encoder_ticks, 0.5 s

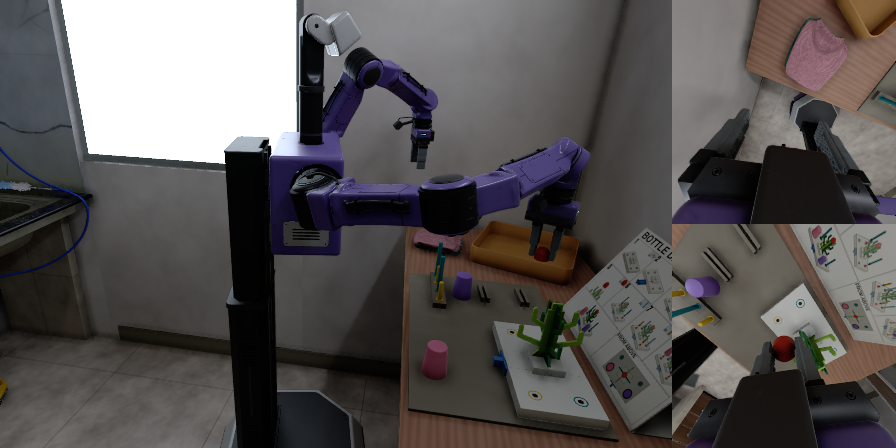R joints 106 43 83 80 -39 -118 25, 577 -249 245, 0 0 -100, 78 -62 0, 31. L joints 159 -15 -38 108 49 -79 -23, 428 402 291, 0 0 -100, 0 -100 0, 94. Torso joints 755. Base. Camera 71 -1102 639, 4 93 -37, 100 -3 3
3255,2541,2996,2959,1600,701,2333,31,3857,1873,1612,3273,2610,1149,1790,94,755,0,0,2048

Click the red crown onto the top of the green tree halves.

3224,2689,3003,2963,1553,695,2192,21,3856,1873,1612,3272,2610,1150,1790,94,755,0,0,2048
